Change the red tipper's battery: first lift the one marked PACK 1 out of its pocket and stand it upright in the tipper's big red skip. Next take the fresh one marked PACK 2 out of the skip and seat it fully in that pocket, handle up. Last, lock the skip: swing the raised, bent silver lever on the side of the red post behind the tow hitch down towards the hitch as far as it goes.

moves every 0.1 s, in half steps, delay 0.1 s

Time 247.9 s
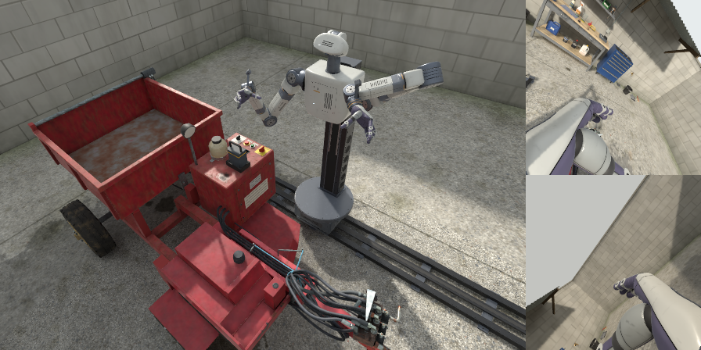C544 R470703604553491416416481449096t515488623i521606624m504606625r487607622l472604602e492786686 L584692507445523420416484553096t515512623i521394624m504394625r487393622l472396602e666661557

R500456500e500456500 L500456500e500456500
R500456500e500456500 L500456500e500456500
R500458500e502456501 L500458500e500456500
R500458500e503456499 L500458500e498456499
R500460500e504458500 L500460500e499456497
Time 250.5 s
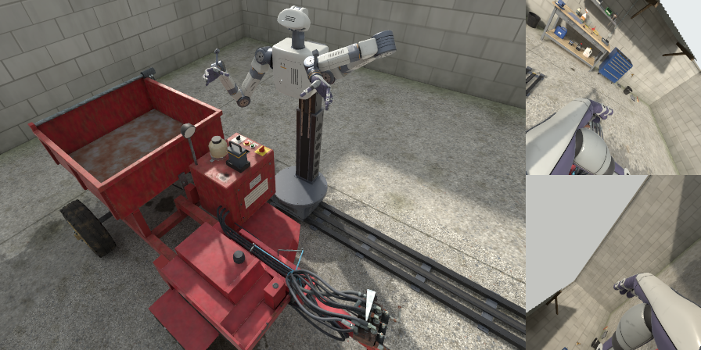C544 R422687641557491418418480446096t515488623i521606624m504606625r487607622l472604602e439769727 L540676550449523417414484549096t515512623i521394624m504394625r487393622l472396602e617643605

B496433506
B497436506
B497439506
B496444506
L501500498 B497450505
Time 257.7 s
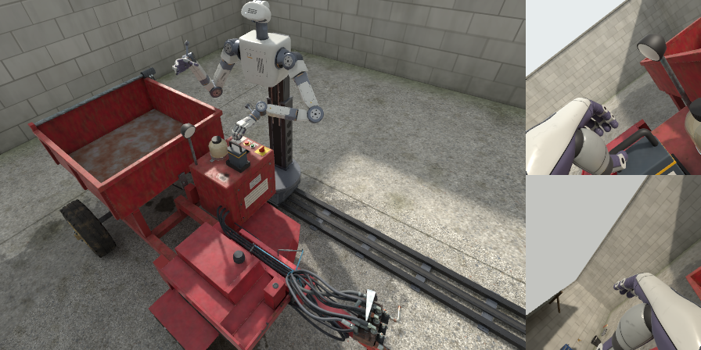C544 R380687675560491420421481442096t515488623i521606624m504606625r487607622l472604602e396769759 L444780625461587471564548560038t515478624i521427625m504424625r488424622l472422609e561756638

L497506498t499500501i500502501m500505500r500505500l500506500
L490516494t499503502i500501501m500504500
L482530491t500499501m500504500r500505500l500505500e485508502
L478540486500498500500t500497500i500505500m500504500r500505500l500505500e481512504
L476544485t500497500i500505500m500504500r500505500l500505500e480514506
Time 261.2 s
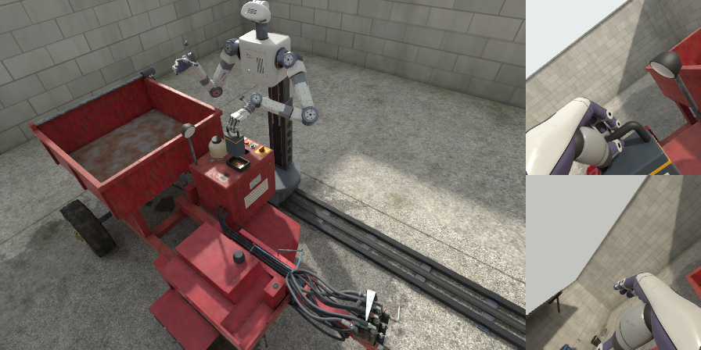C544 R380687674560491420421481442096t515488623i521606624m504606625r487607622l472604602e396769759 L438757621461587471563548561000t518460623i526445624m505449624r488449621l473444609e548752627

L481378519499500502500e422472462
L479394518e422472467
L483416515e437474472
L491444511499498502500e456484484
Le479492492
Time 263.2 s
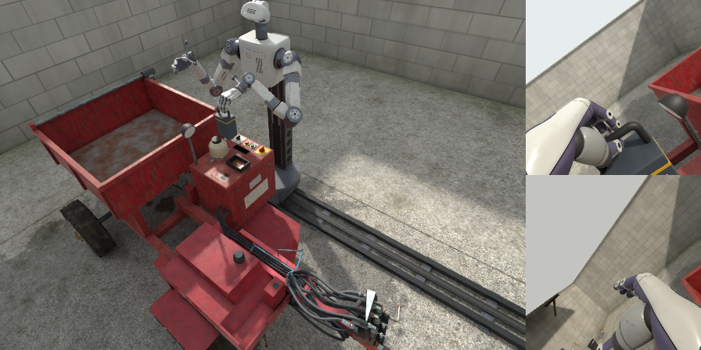C544 R377687680556492418418481446096t515488623i521606624m504606625r487607622l472604602e396769765 L427733628459587472565549558000t518460623i526445624m505449624r488449621l473444609e524746620

B500481443
B500478435
B502476430
B504475426
B505475424
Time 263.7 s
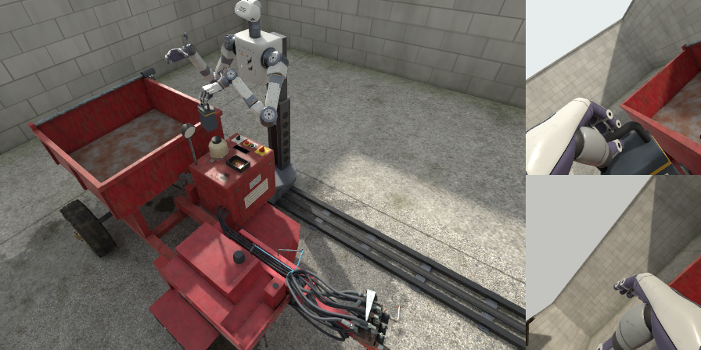C544 R356687720534491406407481468096t515488623i521606624m504606625r487607622l472604602e397769800 L392733658453587483577550540000t518460623i526445624m505449624r488449621l473444609e479746626

B506474422
B508475424
B509477426
B509479430
L507490500 B510481437
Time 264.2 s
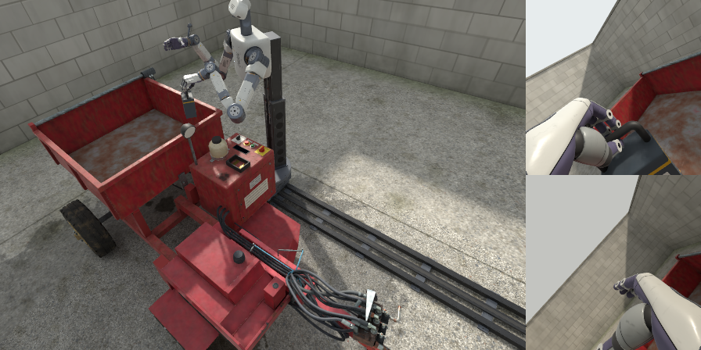C544 R343687768505491401402481497096t515488623i521606624m504606625r487607622l472604602e405769832 L359733698450587497585549516000t518460623i526445624m505449624r488449621l473444609e434746641

B510484444
B509487452
B506490463
B505493474
B503497485
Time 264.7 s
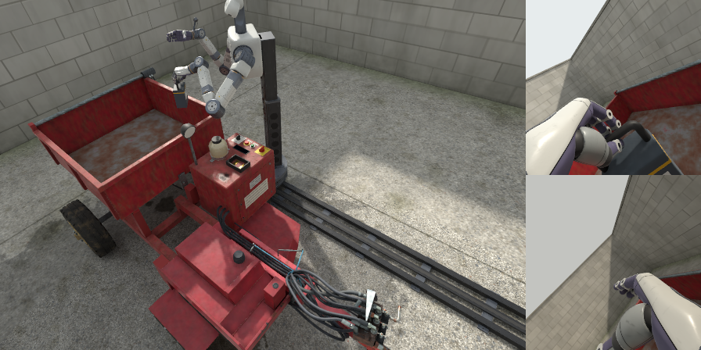C544 R340687798487491401403481514096t515488623i521606624m504606625r487607622l472604602e412769847 L344733726451587506587549500000t518460623i526445624m505449624r488449621l473444609e410746654

hold
hold
hold
hold
hold
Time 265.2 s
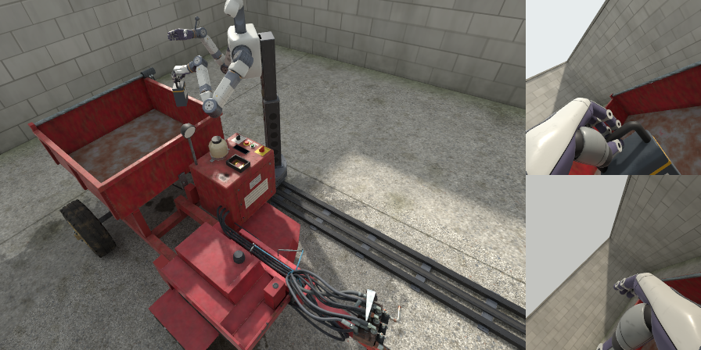C544 R341687799486491401403481516096t515488623i521606624m504606625r487607622l472604602e413769848 L343733727451587507587550499000t518460623i526445624m505449624r488449621l473444609e409746655

L492504502498498499500
L478520500499496497500
L458544499500492493500
L442558501500490493500
L430570503501488491500
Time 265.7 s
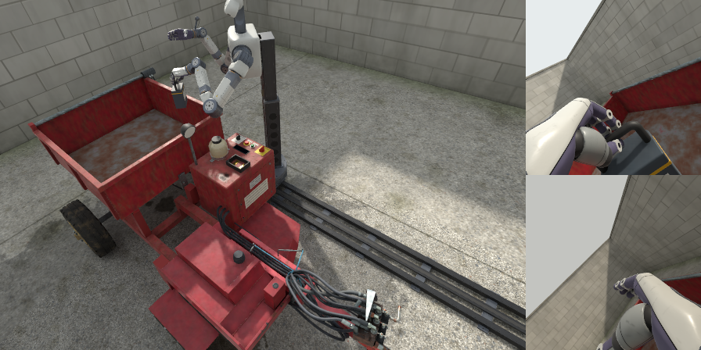C544 R341687799485491401403481516096t515488623i521606624m504606625r487607622l472604602e413769848 L337740727453588505588547502000t518460623i526445624m505449624r488449621l473444609e409749658

L427572503501486491500e490516531
L429572504501486491500e486512534
L430572503500488493500e484510537
L430572503501488491500e480510542
L430572503501488491500e477508544
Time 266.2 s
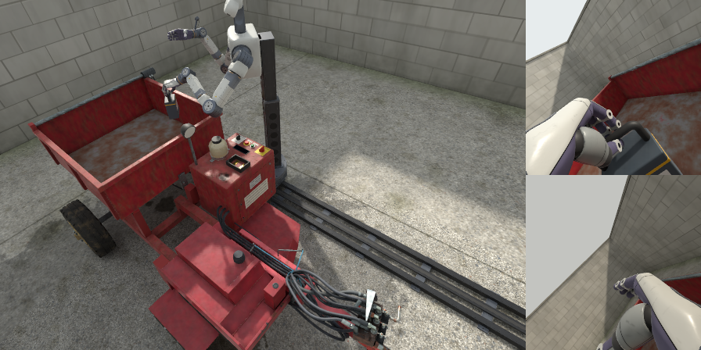C544 R341687800485491401403481516096t515488623i521606624m504606625r487607622l472604602e413769848 L318761728460592501591539512000t518460623i526446624m505449624r488449621l473444609e406753667

L434574503500488493500e478508545
L442578501502490494500e484508544
L456586503500492496500e491510540
L470592502500494496500e498514537
L485596502501496498500e505520534
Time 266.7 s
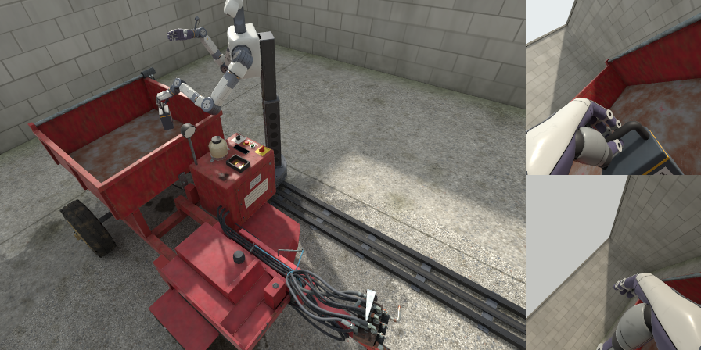C544 R341687800485491401403481516096t515488623i521606624m504606625r487607622l472604602e413769848 L302785728467594498592533520000t518460623i526446624m505449624r488449621l473444609e403756678

L493596503e510522530
L501598503e511520528
L503594502e510518530
L504576500e506516528
L506556502e502512523
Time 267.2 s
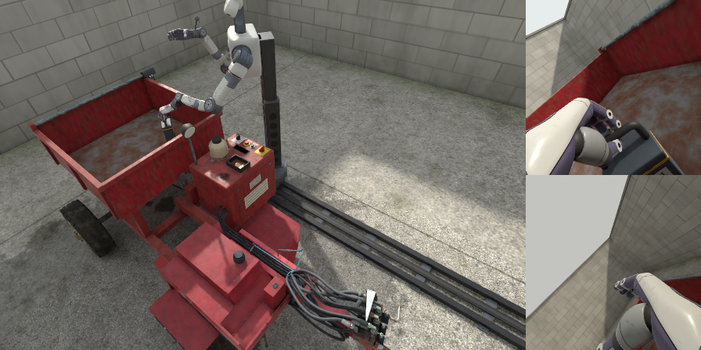C544 R341687800485491401403481516096t515488623i521606624m504606625r487607622l472604602e413769848 L300812728468595498592532522000t518460623i526446624m505449624r488449621l472444609e406761685

L505532503e501508517
L505518503e497504512
L504512500e496502510
L504510500e496502507
L504502500
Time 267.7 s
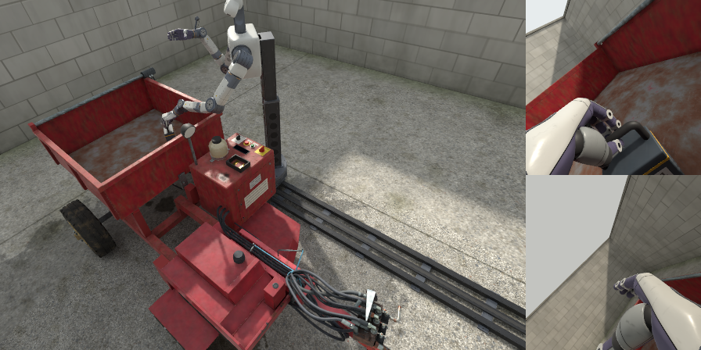C544 R341687800485491401403481516096t515488623i521606624m504606625r487607622l472604602e413769848 L301822728467594499592532522000t518460623i526446624m505449624r488449621l473444609e406762689

hold
hold
hold
hold
L500506496t500483493i496509497m500502499r500502499
L500504496t500501500i500501500m500500501r500500501l501500500
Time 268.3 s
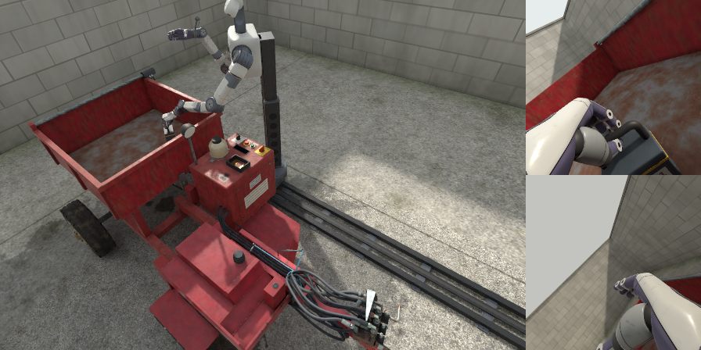C544 R341687800485491401403481516096t515488623i521606624m504606625r487607622l472604602e413769848 L301823729467594499592533521000t518460623i526446624m505450623r488449621l473444609e406762689

Lt500503500i501498500m500497500r500497500l500498500
L503502495t500504500i502496500m500495500r500496500l500496500
L502502494t499509500i501489500m500488500r500488500l500489500
L503502495t497520500i498481501m500483501r500477501l500481500
Lt497520500r500480500
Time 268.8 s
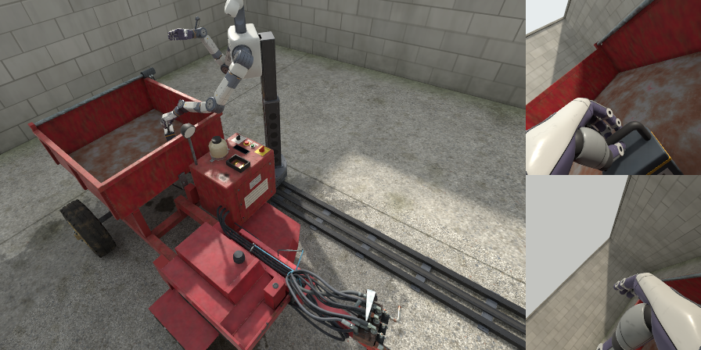C544 R341687800485491401403481516096t515488623i521606624m504606625r487607622l472604602e413769848 L300822728467594498592533522013t518468624i527438625m505442624r488442621l473437609e406762689

Lt498511500i496490500m499486501
L502500501i496497500l500495500
L502498501t499499501r499498500
L506482502
L512464500i499500500
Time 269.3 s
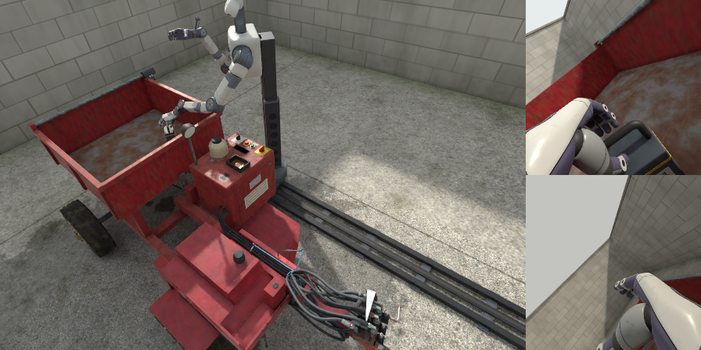C544 R342687800485491401403481516096t515488623i521606624m504606625r487607622l472604602e413769848 L301822728467594498592532522042t515483624i522425625m504425625r488424621l473422610e406762688

L521440497499500497500t500499500
L530428490496500495500
L534428469491502487500e503482440
L534440446487504480500
L529456428482506472500
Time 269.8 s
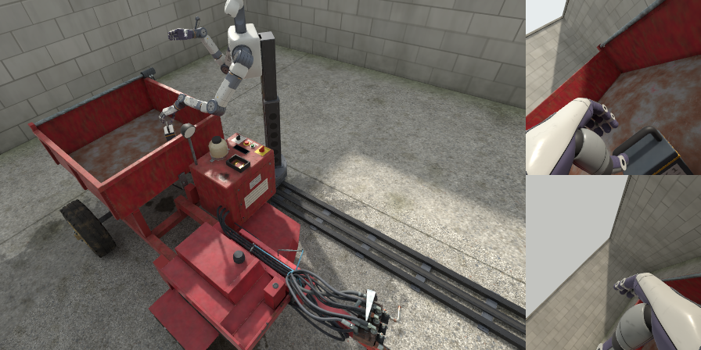C544 R342687800486491401403480516096t515488623i521606624m504606625r487607622l472604602e413769848 L308807724472596495594528520042t515482625i521425625m504425625r487424621l473422610e408759676

L529472421480508468500
L527480420477508469500
L528482418477508469500
L527482420476510471500e492462452
L526482422478512472500e493462455
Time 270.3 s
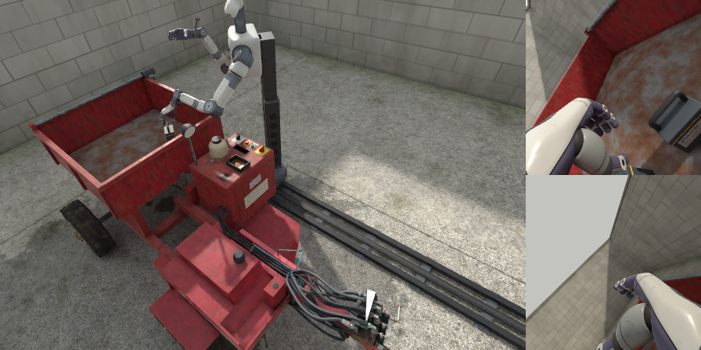C544 R342687800485491401403481516096t515488623i521606624m504606625r487607622l472604602e413769848 L316800704496598478599506510042t515482624i521425625m504425625r487424621l473422610e407751663

L527492425477512473500e499466461
L527504425478512474500
L524528432481510481500
L519550444485508486500
L514558464
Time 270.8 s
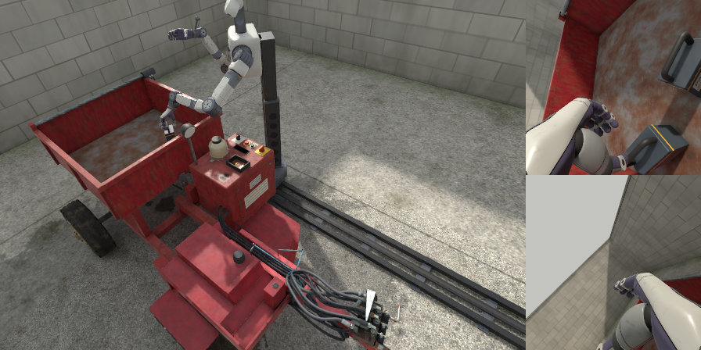C544 R342687800485491401403480516096t515488623i521606624m504606625r487607622l472604602e413769848 L323802685512591461599487501042t515482624i521425625m504425625r487424621l473422610e409746656

L507548478498502496500
L504528490
L501512498
hold
hold
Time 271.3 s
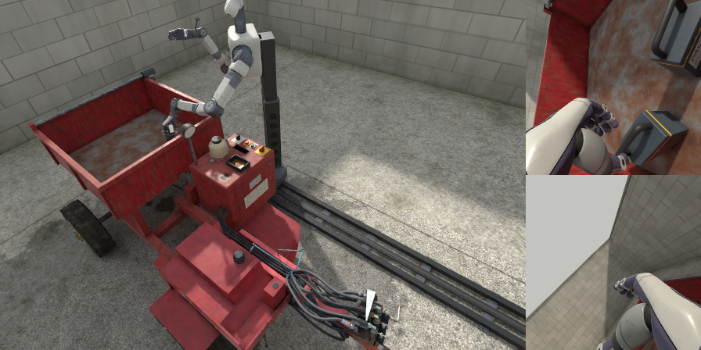C544 R342687800485491401403481516096t515488623i521606624m504606625r487607622l472604602e413769848 L325810681514590459599484500042t515482624i521425625m504425625r487424621l473422610e410748656

hold
hold
hold
L498500499
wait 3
L502512494t500495500i500505500m500504501r500505500l500503500
L504526486
L507542478t500495500i500505500m500504500r500505500l500503500
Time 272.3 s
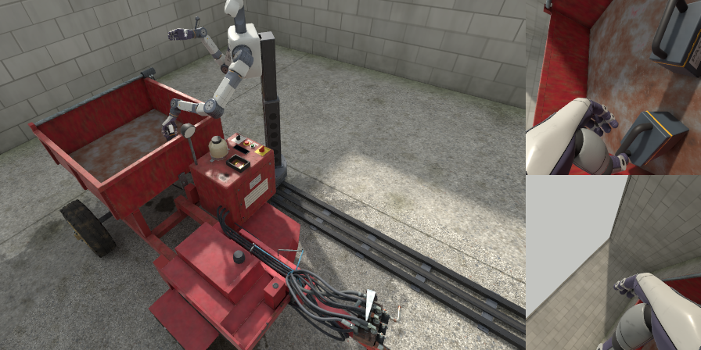C544 R342687800485491401403481516096t515488623i521606624m504606625r487607622l472604602e413769848 L324812680514590459599484500038t515480625i521427625m504426625r487426621l473423610e411749656

L508548477t500495500i500505500m500506500r500505500l500503500
L507546478t500496500i500505500m500506500r500505500l500503500
L505536484t500495500i500505500m500505500r500505500l500504500
L503520492t500495500i500505500m500506500r500505500l500504500
L502508497t500495500i500505500m500506500r500505500l500504500
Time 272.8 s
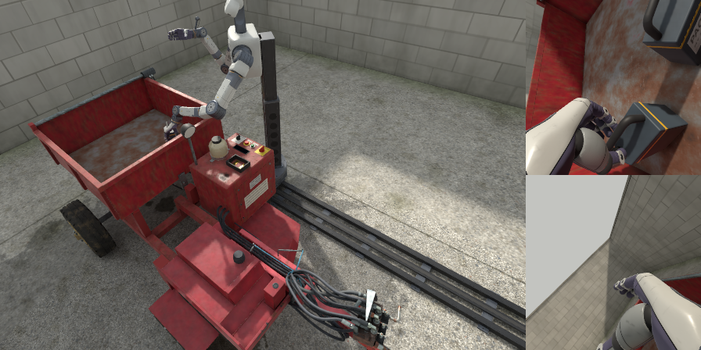C544 R342687800485491401403481516096t515488623i521606624m504606625r487607622l472604602e413769848 L326822676514590459599484500023t515473625i521435625m504434625r487434621l473428610e413751656

Lt500495500i500505500m500505500r500505500l500504500
Lt500495500i500505500m500506500r500505500l500505500
Lt500495500i500505500m500506500r500505500l500505500
Lt500495500i500505500m500503500r500505500l500505500
Lt500495500i500505500m500500499r501500500l500506500
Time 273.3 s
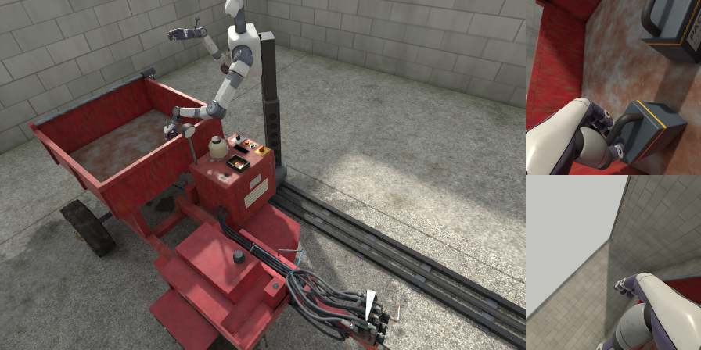C544 R342687800485491401403481516096t515488623i521606624m504606625r487607622l472604602e413769848 L326822675514590459599484500009t515466625i521442625m504441626r487440622l473434610e413751656

Lt500495500i500504500l500506500
Lt499495500i500500499l500506500
Lt500497499i500503499m500502499r500501500l500508500
Lt501490496i499509497m501505498r500502499
Lt502478490i499516495m501509497r500504499
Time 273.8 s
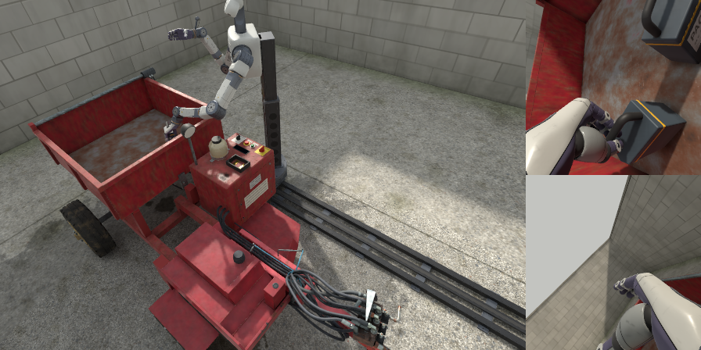C544 R341687800485491401403481516096t515488623i521606624m504606625r487607622l472604602e413769848 L326822675514590459599484500003t515459625i521443626m504440626r488440622l473444610e413751656

Lt504468482i498522490m501511495r500505498
hold
L503500499r500505498
Lm500509496
Li498518492
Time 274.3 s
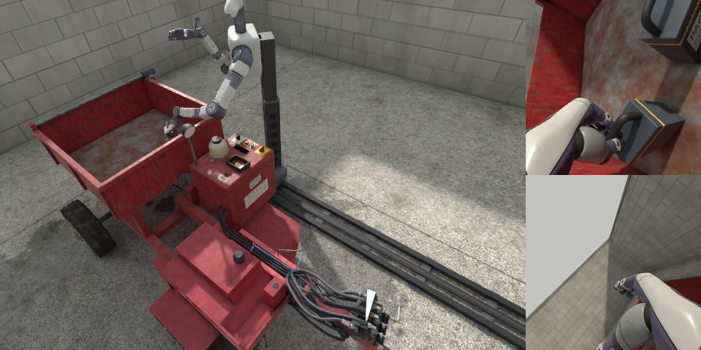C544 R341687800485491401403481516096t515488623i521606624m504606625r487607622l472604602e413769848 L326822675514590459599484500000t516456623i522447625m504443625r487442621l473448610e413751657

L503496499
L503482499
L503460499t504471484i501520491
L502424504499502502500e499474471
L503390514500506504500t504470483r501503499e498462463
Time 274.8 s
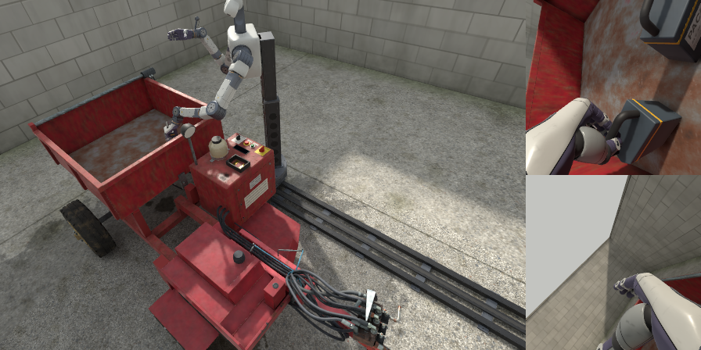C544 R341687799485491401403481516096t515488623i521606624m504606625r487607622l472604602e413769848 L327820675515590459599483500000t516456623i519445625m504444625r487443621l473448610e414750654

L506360520501514503500e498454458
L507354523500522500500e498452458
L503358521500532500500e498448458
L504372519500538500500e499448461
L504384517500540500500e501450465
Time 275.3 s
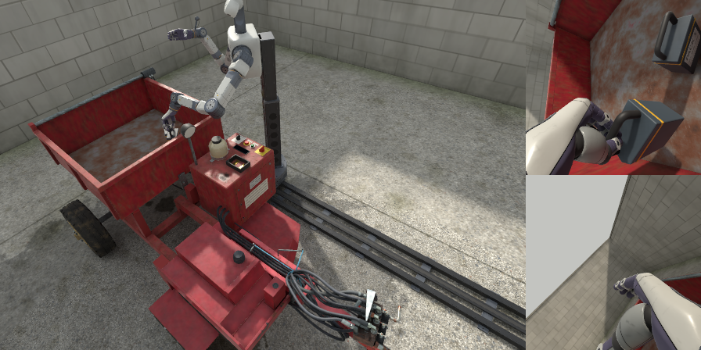C544 R341687800485491401403481516096t515488623i521606624m504606625r487607622l472604602e413769848 L328791679508590457597483482000t517456623i520445625m504444625r488442621l473448610e414739644

L502390515500542500500e500452469
L502396515500542500500e498452473
L501398517500542500500e496454476
L504402517498542499500e497456479
L503402514498542499500e494456484
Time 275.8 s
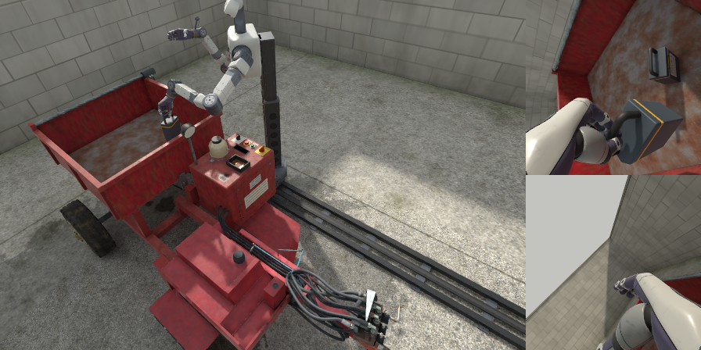C544 R341687800485491401403481516096t515488623i521606624m504606625r487607622l472604602e413769848 L328768682493590456584482449000t517456623i520445625m504444625r488442621l473448610e414728638

L503402514500542500500e495458485
L503400514500540500500e494458487
L505402515498540499500e489456491
L505402515498542499500
L505404515499542497500
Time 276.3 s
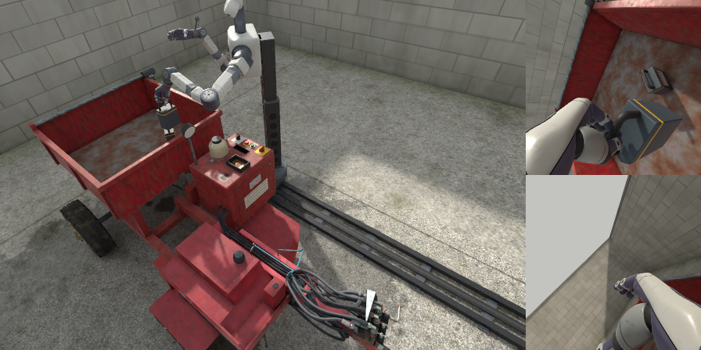C544 R341687799485491401403481516096t515488623i521606624m504606625r487607622l472604602e413769848 L327746685478589460561480423000t517456623i520445625m504444625r488443621l473448610e412718635

L504408512500538500500
L505420510500532500500
L505440508500522500500
L505464508500512500500
L504480505
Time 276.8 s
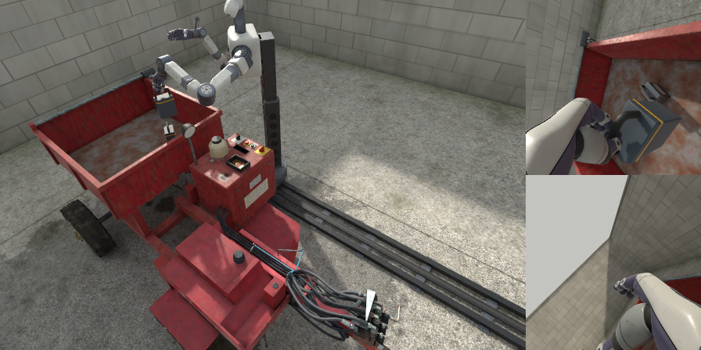C544 R341687800485491401403481516096t515488623i521606624m504606625r487607622l472604602e413769848 L327730687469589467537479410000t517456623i520445625m504444625r488443621l473448610e408712636

hold
hold
hold
hold
L510488504
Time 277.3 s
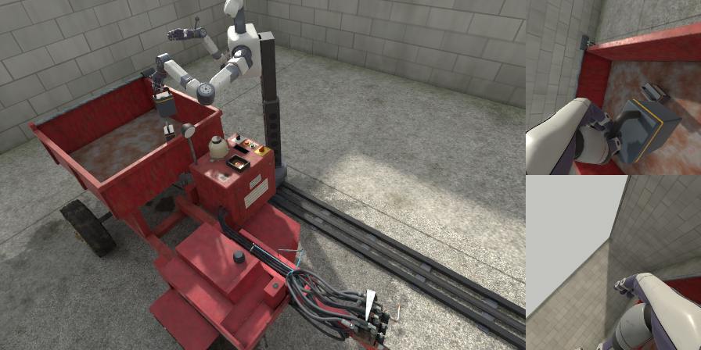C544 R341687799485491401403481516096t515488623i521606624m504606625r487607622l472604602e413769848 L327730687469589467537479409000t517456623i520445625m504444625r488443621l473448610e408712636

hold
hold
L505488503
hold
hold
